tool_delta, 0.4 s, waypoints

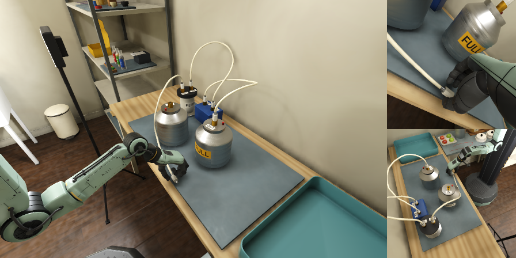R -97 669 542, 5 99 -11, 87 0 49, 36, tips 19 29 148, 31 83 150, 8 84 150, -13 49 80. Base. Camera 712, -1 61 79, 100 2 0

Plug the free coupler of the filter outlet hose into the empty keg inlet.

R501501510499500499499t500502500i500498500m500498500r500500499 B500500500
